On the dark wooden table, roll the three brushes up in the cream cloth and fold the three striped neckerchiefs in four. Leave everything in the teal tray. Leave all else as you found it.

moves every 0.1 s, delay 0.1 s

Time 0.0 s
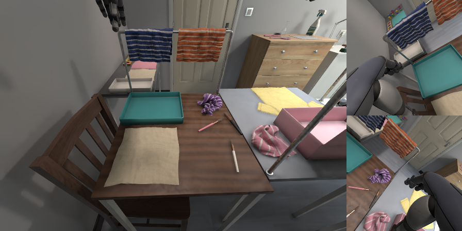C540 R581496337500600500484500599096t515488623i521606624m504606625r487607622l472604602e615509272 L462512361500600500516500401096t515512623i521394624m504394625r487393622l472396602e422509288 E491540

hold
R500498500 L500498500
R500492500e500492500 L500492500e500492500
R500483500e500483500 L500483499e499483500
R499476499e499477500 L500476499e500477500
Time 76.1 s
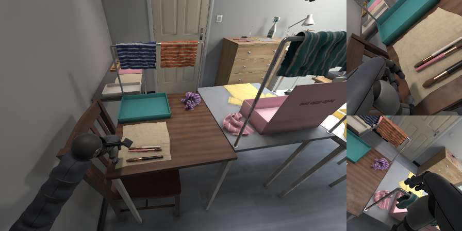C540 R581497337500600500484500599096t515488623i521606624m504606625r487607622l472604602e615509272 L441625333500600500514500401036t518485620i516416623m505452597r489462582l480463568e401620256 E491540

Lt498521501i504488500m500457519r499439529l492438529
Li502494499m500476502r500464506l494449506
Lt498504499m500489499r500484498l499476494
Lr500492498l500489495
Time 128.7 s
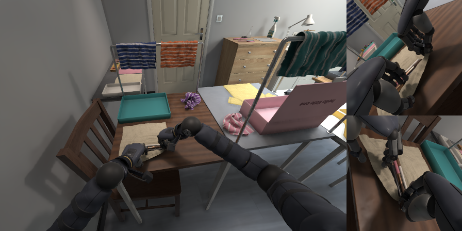C540 R491634348498600501417497555000t518550619i516561625m505542623r488548622l472549609e580610299 L467633334505594533483533407030t515475624i521430625m504429625r487429621l472427609e409629243 E491540

L512504500514491498500t499502500i500501500m500502500l500502500
L512504500515491498500t500495499i500503500r500502500
L510505500512493498500t499505501i500499501
L505508502506497499500t500496500i500501500m500501500
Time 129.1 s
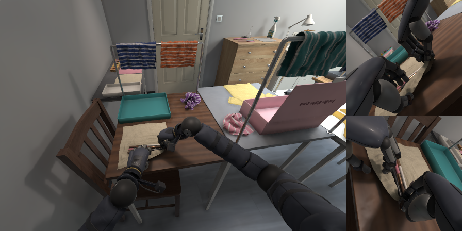C540 R491634348498600501417497555000t518550619i516561625m505542623r488548622l472549609e580610299 L472634335502585553495553415024t515471623i521432625m504432625r488431621l472429609e419635231 E491540

L501510504502499500500t500504501i500500501
R500500500 L500510504
L501508505
L500504507
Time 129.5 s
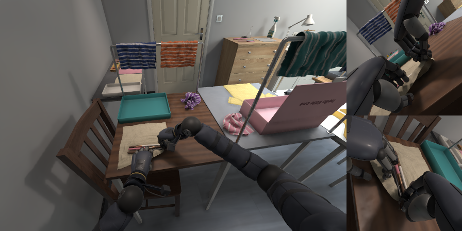C540 R491634348498600501417497555000t518550619i516561625m505542623r488548622l472549609e580610299 L473638336501582558498558418025t515472624i521432626m504433625r488432621l472429609e423637228 E491540

L499501509
L498500510
L498500510
L498499510
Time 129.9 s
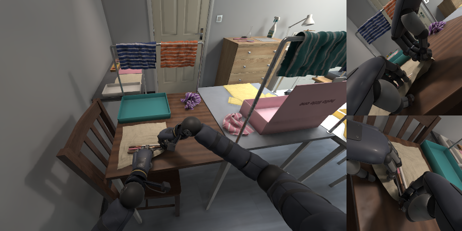C540 R491634348498600501417497555000t518550619i516561625m505542623r488548622l472549609e580610299 L473639339501582558498558418026t515474624i521432626m504433625r488432621l472429609e424637231 E491540

L498499510
L498500510e497498510
L499500508
hold
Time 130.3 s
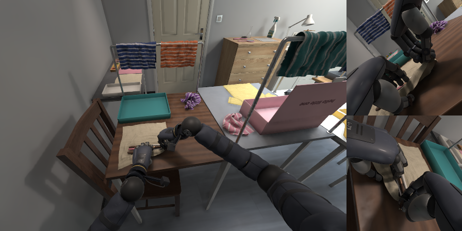C540 R491634348498600501417497555000t518550619i516561625m505542623r488548622l472549609e580610299 L472639344501582558498558418026t515474624i521432626m504433625r488432621l472429609e423636235 E491540

hold
L500499500
hold
hold
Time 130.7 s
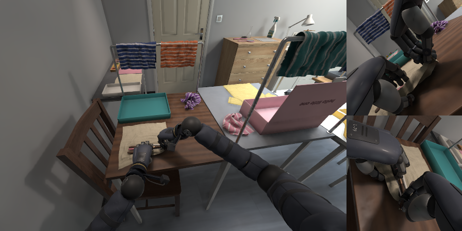C540 R491634348498600501417497555000t518550619i516561625m505542623r488548622l472549609e580610299 L472639345501582558498558418026t515474624i521432626m504433625r488432621l472429609e423636236 E491540

R500498500500504500500 L502500497t500501500i500499499m500499500r500499500
R500497499500508500500 L503500494t500502500m500498500l500499500
R500496499500510500500 L504500493
R500496499500511500500 L505500493i500498500r500499500
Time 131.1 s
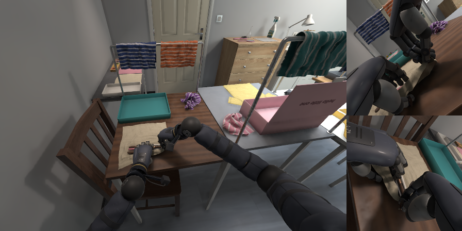C540 R491633348498600501420497560000t518550619i516561625m505542623r488548622l472549609e580610299 L473639344501582558498558418028t515475624i521432625m504432625r488431621l472429609e423636235 E491540

R501496499500511500500 L505499493r500499500l500499500
R501496499500510500500 L504499493t500501500m500499500r500498500l500499500
R500496500500510500500 L504500493l500499500
R500496500500510500500 L504500494
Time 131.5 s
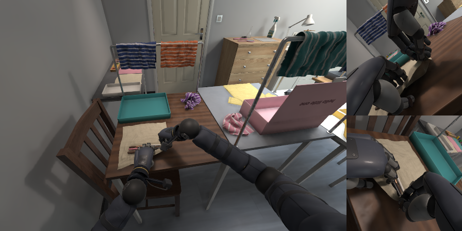C540 R491632348498600502431497572000t518550619i516561625m505542623r488548622l472549609e578612298 L475639341501582558498558418030t515476624i521430625m504430625r487430621l472428609e425637232 E491540

L502500496
R500499500500502499500
hold
R500500500500500500500
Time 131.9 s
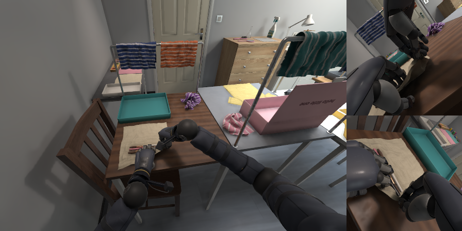C540 R491631348498600502438497578000t518550619i516561625m505542623r488548622l472549609e576612298 L476639339501582558498558418031t515476624i521430625m504430625r487429621l472428609e425637231 E491540

hold
hold
L500499504
L499500508
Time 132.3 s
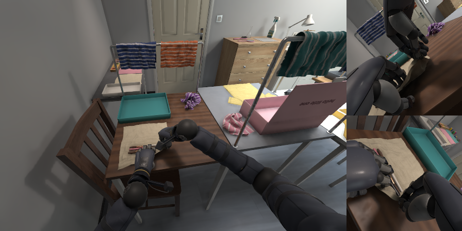C540 R491631348498600502438497578000t518550619i516561625m505542623r488548622l472549609e576612298 L476639339501582558498558418031t515476624i521430625m504430625r487429621l472428609e425637231 E491540

L499500510
L499500509
L499499509
L499500509
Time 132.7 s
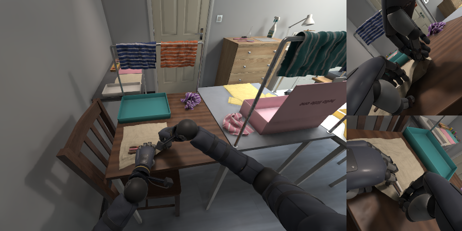C540 R491631348498600502438497578000t518550619i516561625m505542623r488548622l472549609e576612298 L475639343501582557498558418031t515476624i521430625m504430625r487429621l472428609e426637234 E491540

L500500510
L500500509
hold
L500500501
